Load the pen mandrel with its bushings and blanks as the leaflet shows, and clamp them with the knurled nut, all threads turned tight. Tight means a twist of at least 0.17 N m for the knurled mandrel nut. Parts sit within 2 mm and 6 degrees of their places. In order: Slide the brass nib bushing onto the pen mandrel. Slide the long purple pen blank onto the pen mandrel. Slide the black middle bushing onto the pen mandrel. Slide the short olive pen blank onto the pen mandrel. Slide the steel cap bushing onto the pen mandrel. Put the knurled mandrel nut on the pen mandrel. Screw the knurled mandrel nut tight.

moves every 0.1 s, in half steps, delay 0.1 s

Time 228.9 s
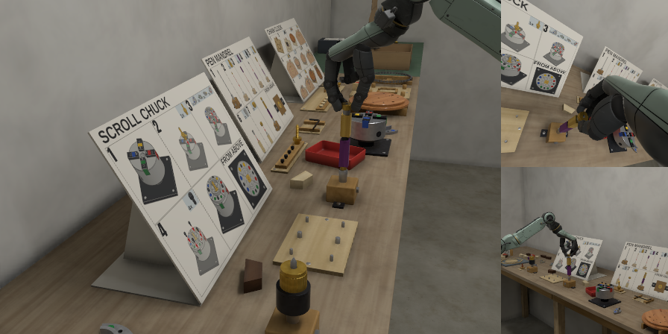C523 R548563486500600500430500571012t514541648i532571650m508573649r487552568e638541425

R503498502500530500500t512529489m499486494
R504498505500530500500m499485493
R504500505501520498500
hold
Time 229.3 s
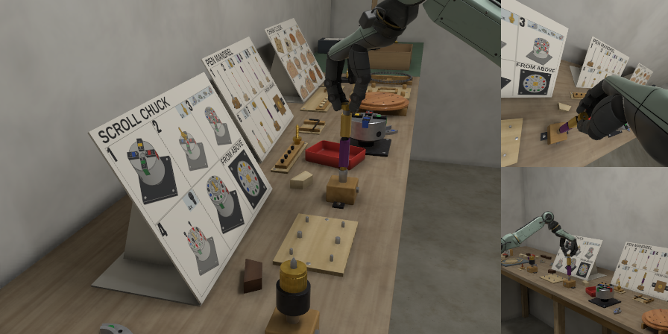C523 R548563486499600500446500584012t516541648i532570650m508574650r487552568e636541423

hold
R507500504500516500500
R505500503500530500500t511529488
R503500502501534498500i496483493m500489495
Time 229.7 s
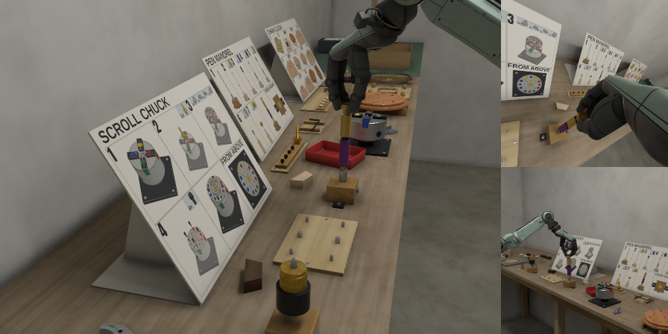C523 R548563486499600500454500589011t517540648i532572650m508571648r487552568e636540423

R503500502501534498500
R506500501498534499500
R506500501498532499500t513529488i495482493m499488495
R506500501501520498500
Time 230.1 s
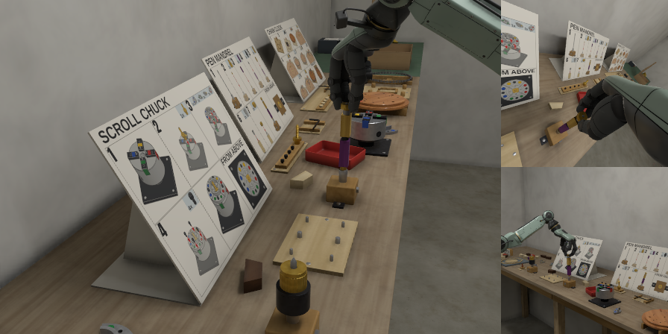C523 R548563486499600500477500597011t515541647i533572650m508571648r487552568e632539422

R502498501501508498500t514529488i495480492m499493497
hold
Ri495478491m500496498
R500500500500502500500
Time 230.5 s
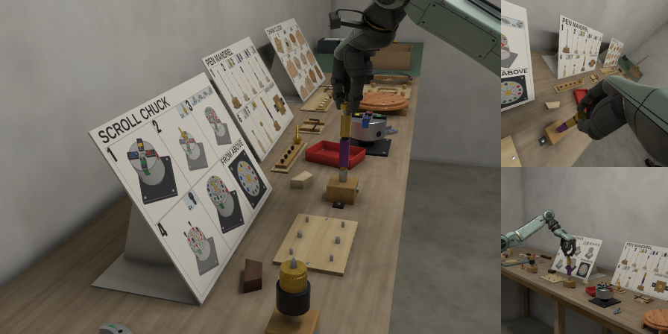C523 R549563486500600500483500599009t517542647i532574651m507566647r487552568e630538422

R500500500500512500500
R500500500498524499500
R497500501498528499500
R496500500500528500500t514529488i496476491m500497499
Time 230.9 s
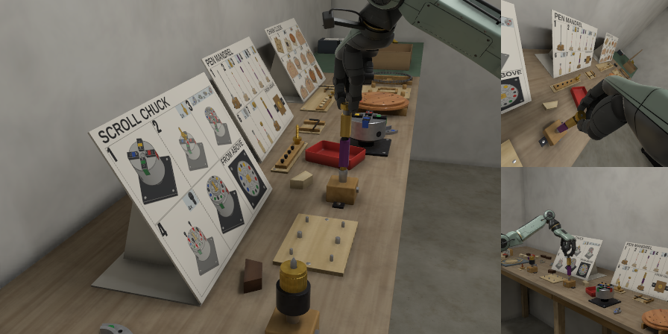C523 R549563486500600500494500600009t517542647i530575651m508566646r487552568e628538422

R494498499500528500500
R493498500500526500500m500501501
R493500500500516500500
hold
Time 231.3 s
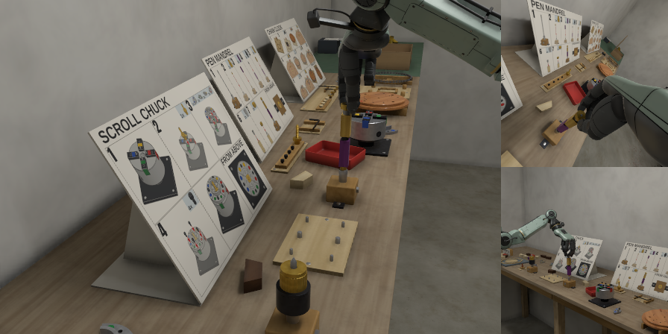C523 R549563486500600500513500599009t517542647i530575651m508565646r487552568e624535423

hold
R499500502
Rt515529488i497476490
hold
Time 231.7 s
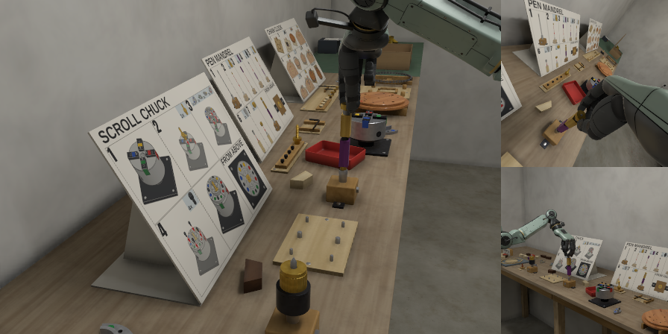C523 R549563486500600500514500599009t517542647i530575651m507565647r487552568e623535423

hold
R497500501t513525490i497479492
Rt505511497i498491497
Rt499500500i499500500
Rt500499500i499501500m500501500
Rm500502500
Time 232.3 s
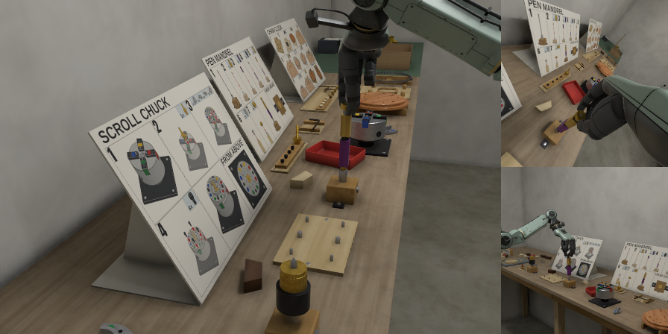C523 R549563486500600500514500599011t516540648i531576651m507565647r487552568e623535423

Rt502500500i500501500
Rt501498500i500502500m500504501
Rt502494500i499505499m500509501r500499502
Rt503491500i499506499m500515502r500497507
Ri500504499m501514502r500497508
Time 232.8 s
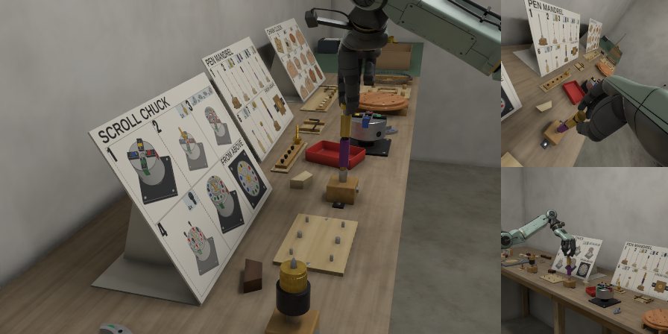C523 R549563486500600500514500599021t517536648i530579650m507572647r487552569e623535423

Rt501497501i500501500m501507502r500498508
Rm501501501r500499505
Ri500499500r500500504
Rm500499500r500500502
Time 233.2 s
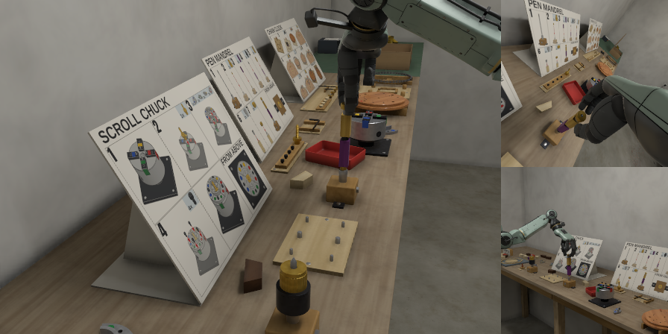C523 R549563486500600500514500599032t519531649i530582650m508582650r487548578e623535423

hold
hold
R497500501500494500500i500499500m500499500
R496500500500484500500
R497498501500476500500
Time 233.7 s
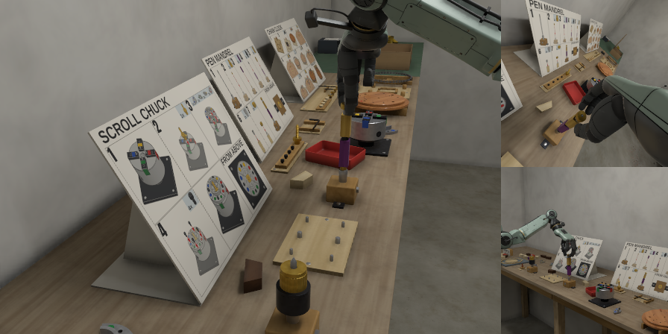C523 R548563486500600500512500599031t519531649i530581650m508581650r487549579e623535423

R500498500500472500500
R502500501500470500500
R500500500500468500500
R500500500500466500500
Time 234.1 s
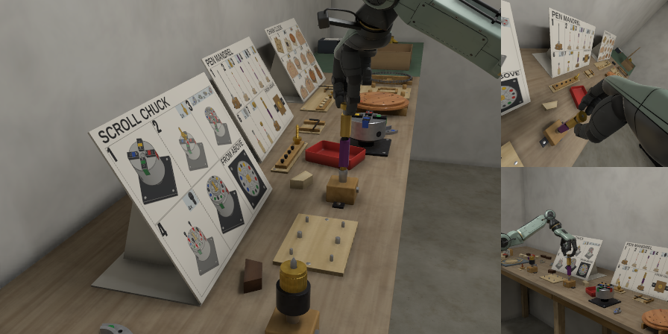C523 R548563486500600500492500600030t519531649i530580650m508581650r487549579e628537422

R500502500500466500500
R500500500499468502500
R500500500499468502500
R502500501500468500500
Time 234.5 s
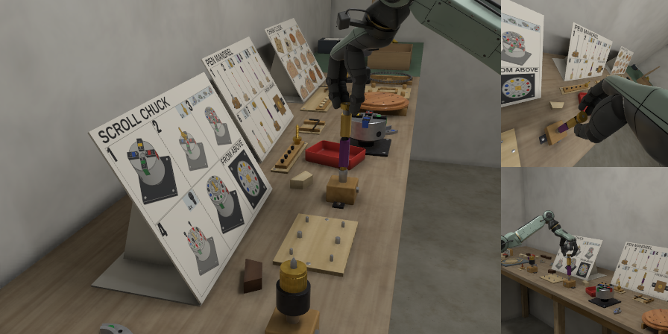C523 R548563486500600500467500594030t519531649i530580650m508580650r487549579e632539422

R500498500500468500500
R500500500499468502500
R500502500499468502500
R502500501500468500500
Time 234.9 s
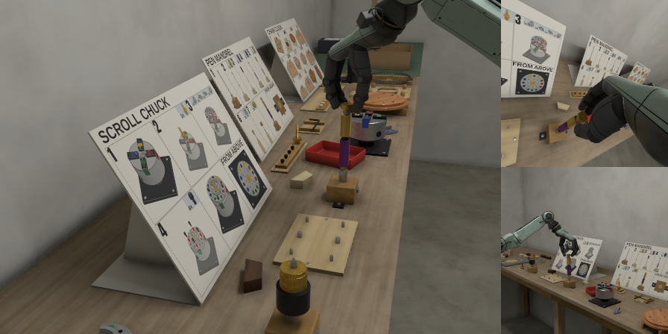C523 R548563486500600500444500583030t519531649i530580650m508580650r487549579e636540423

R500498500500468500500
R500500500499468502500
R500500500499468502500
R502500501500468500500
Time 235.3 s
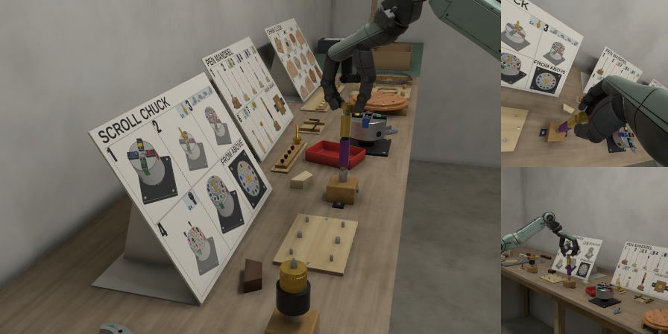C523 R548563486500600500425500566030t519531649i530580650m508580650r487549579e638541425

R500500500500466500500
R500500500500468500500
R500500500499472502500
R502500501499480502500
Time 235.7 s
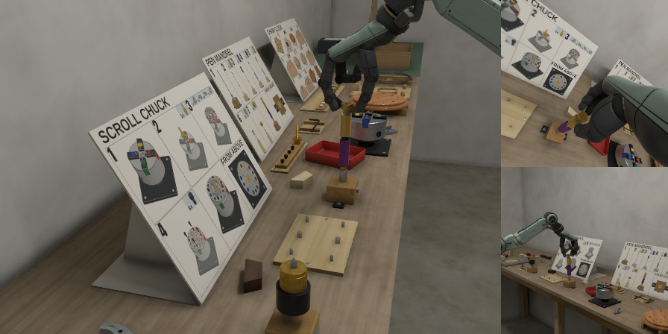C523 R548563486500600501411500545030t519531649i530580650m508580650r487549579e639540428

R500500500500486500500
R500500500
hold
hold
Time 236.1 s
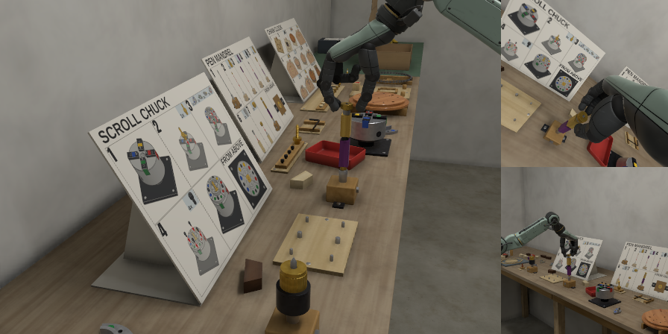C523 R548563486500600501406500535030t519531649i530580650m508580650r487549579e639540429

Rt500502500i500498500m500499500
Rt500506500i500495500m500495500
hold
Rt500505500i500495500m500495500
Rt500505500i500495500m500495500
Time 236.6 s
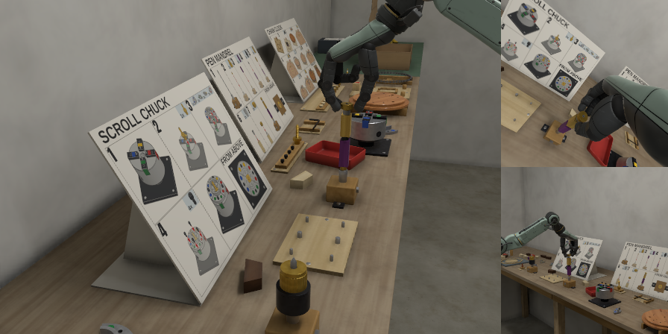C523 R548563486500600500406500535022t519536649i530577650m508577650r487549579e639540429

Rt500505500i500495500m500495500
Rt500501500i500499500m499500500
Rt501512496i499494498m499495498r500500499
Rt503523492i498489496m499490495r500500496
Rt504531487i498484494m499486493
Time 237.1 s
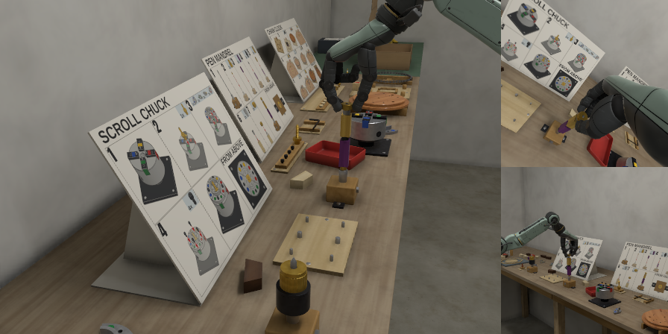C523 R548563486500600500406500535016t519539649i531574650m508574650r487549579e639540429

Rr500500496
Rt503530488i497483494m500486494r500500497
Rr500500497
Rm500488495r500501497
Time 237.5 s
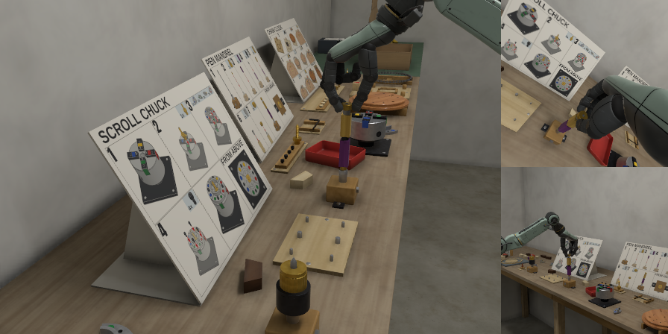C523 R548563486500600500406500535012t520541648i532573650m507571648r487549574e639540429

hold
Rt502523492i497487496m500491497r500500498
Rt501508498i499496499m500497499r500499500
Rt500499500i500501500m501500500r500499502
Rm500501500
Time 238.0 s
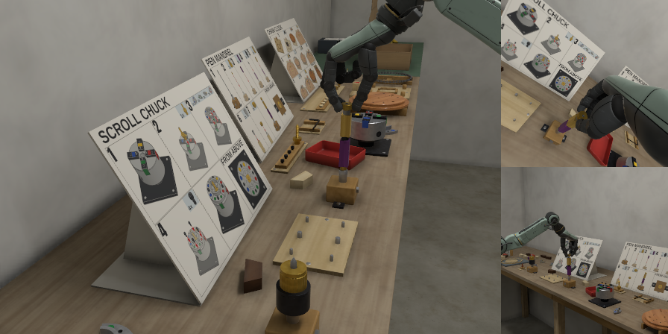C523 R548563487500600500406500535014t520540649i531574650m507572649r487549571e639540429

Ri500501500r500500501
Rt500500499i500501500m500501500
Rt500498499i500503499m500503499
Rt500493499i500507499m501508499r500500502
Rt500492500i500506500m501510500r500500504
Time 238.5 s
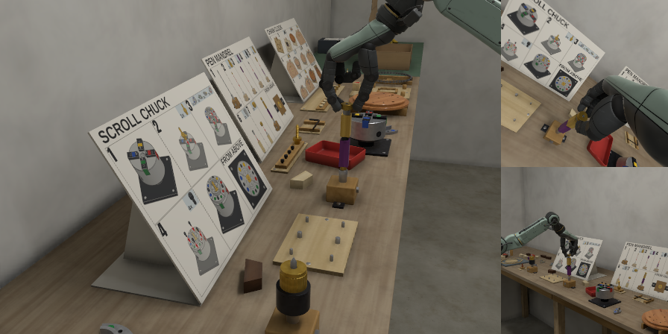C523 R548563486500600500406500535019t520537648i531577650m507575649r487549573e639540429

Rt500495501m501507501r500500505
Ri499500500m500501501r500500504
Rr500500503
hold
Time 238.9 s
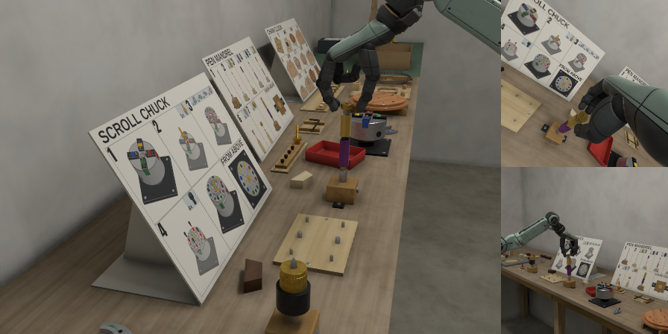C523 R548563486500600500406500535032t519531649i531582650m508582650r487548578e639540429

hold
Rt500501500
R499500497
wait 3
Rt500503500i500497500m500497500
Rt500505500i500496500m500495500
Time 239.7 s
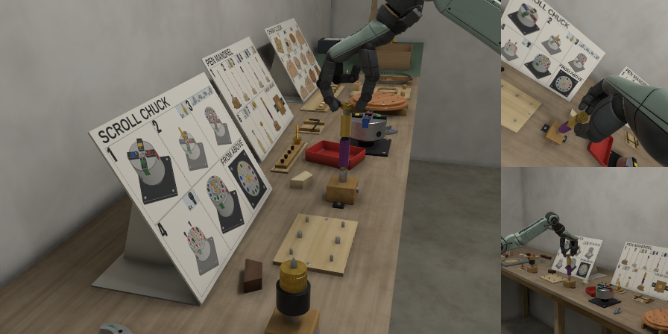C523 R548563486500600500406500535030t520532649i530581650m508581650r487548579e639540429

Ri500496500
Rt500504500i500496500m500495500
Rt500504500i500496500m500495500
Rt500504500i500496500m500495500
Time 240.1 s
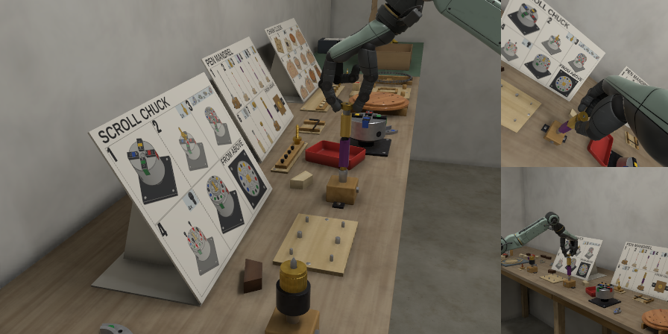C523 R548563486500600500406500535019t520537649i530576650m508576650r487548579e639540429

Rt499500500i500496500m500501500
Rt500501499i501500500m500498499
Rt501513496i499495498m500493497r500500499
Rt502524492i498491496m499487495r500500496
Ri498490497
R500498500t502521493r500500496
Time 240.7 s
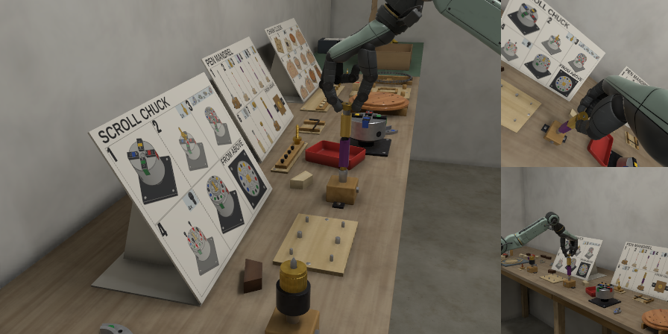C523 R548563486500600500406500535014t520540648i531573649m508574650r487548578e639540429

Rt503522492r500500497
Rt503525491i498489496m500487494r500500497
Rt504528489i498487495m500485493r500501497
Rt504529488r500501497
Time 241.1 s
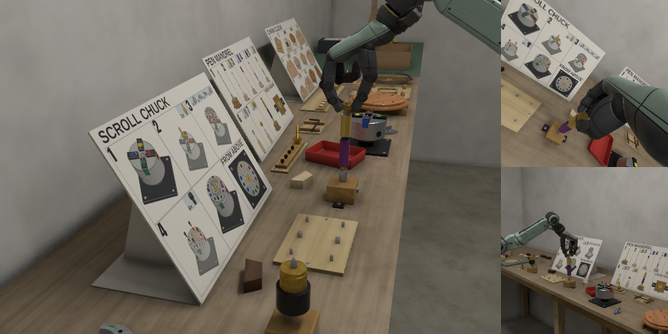C523 R548563486500600500406500535014t519540648i531573650m508574650r487549573e639540429

Rt503527490i498488496m499486494r500501497
Rt502521493i498492497m499489495r500501497
Rr500501497
Rr500501498
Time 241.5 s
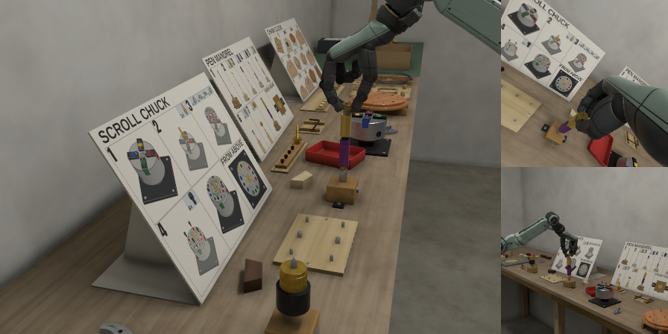C523 R548563486500600500406500535013t520540648i531572649m509574650r487550570e639540429

R500498500498504499500r500502499
R500498500500508500500t503522492i499490497m499488495
R500498500500512500500t503525490i498489496m499486494
R500498500500518500500t504528489i498488496m499485494
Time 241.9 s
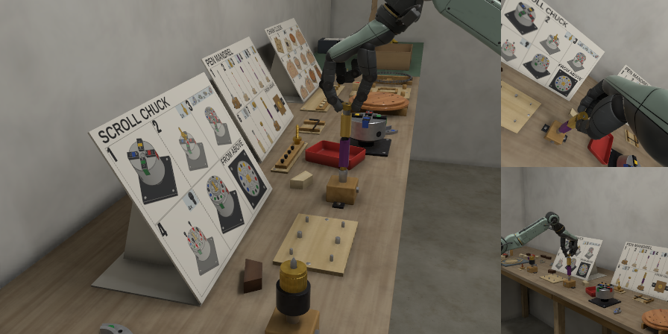C523 R548563486500600500407500538014t519540648i530572649m509574650r487552568e639540429

R500498500500524500500t505530488i498487495m499484493
R502498501500528500500
R502498501500530500500
R500498500500532500500
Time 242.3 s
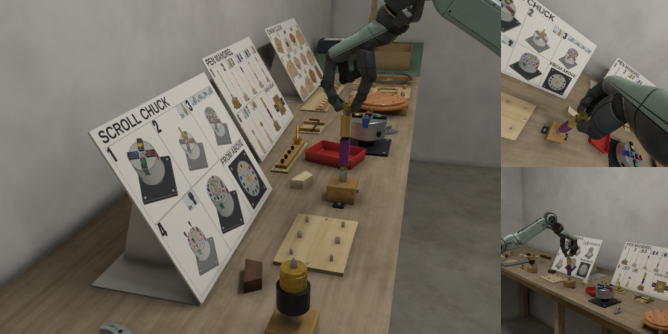C523 R548563486500600500415500553013t518540648i532572649m509574650r487552568e639541427

R500498500500532500500
R502498501501530498500
R502498501501530498500t509529489
R503498502500532500500
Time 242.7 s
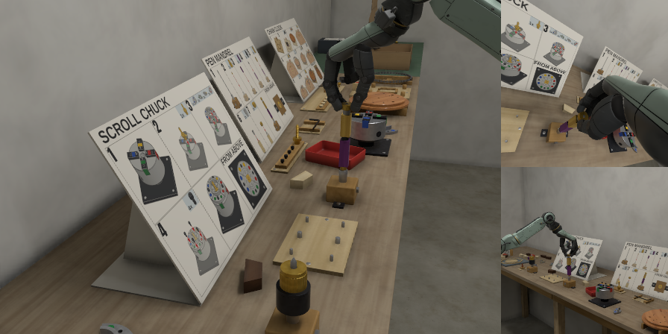C523 R548563486500600500430500571012t517541648i532571649m509574650r487552568e638541424

R503498502500532500500
R505498503501524498500m498482491
R505498503501512498500
Rt511528489m498481491
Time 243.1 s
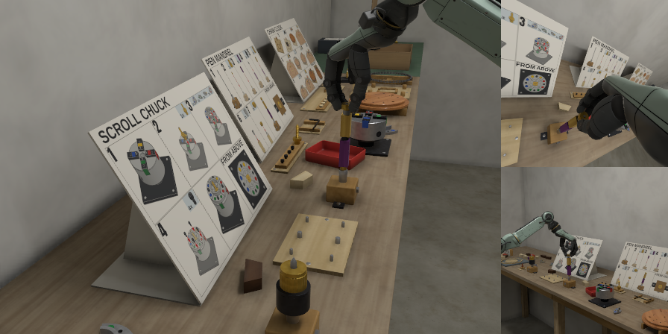C523 R548563485500600500446500584012t516541648i532570649m509575650r487552568e636541423

hold
hold
R504498505500516500500
R505498503500530500500
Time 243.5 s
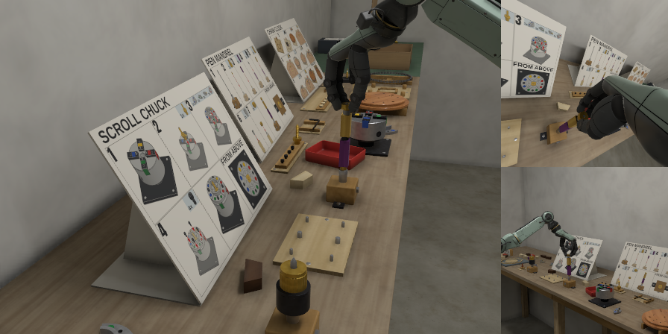C523 R548563486500600500448500586011t518541648i532572649m507571649r487552568e636541423

R502500501500534500500t509530488i496485495m500489495
R502500501501534498500
R503500499501534498500
R502500501500532500500t511529488i495483493m500491496
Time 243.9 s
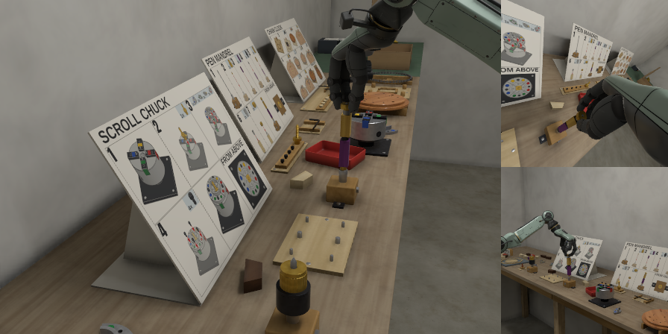C523 R549563486500600501471499596010t518542648i533574650m507567647r487552568e633540422

R500500500498520499500i495481492m500495497
Rm500496498
R497498501
Rt512528488i496479492m501497499
